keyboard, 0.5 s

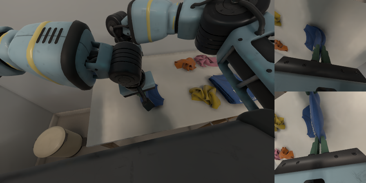R -5 325 360, 31 94 -18, -94 26 -22, 7. L 20 325 223, 21 94 28, -95 27 -17, 8. Base. Head -11 54. Camera 1281, 0 81 58, 100 0 0

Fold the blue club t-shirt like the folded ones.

R> x3 L> x2 B 0 11 0.0
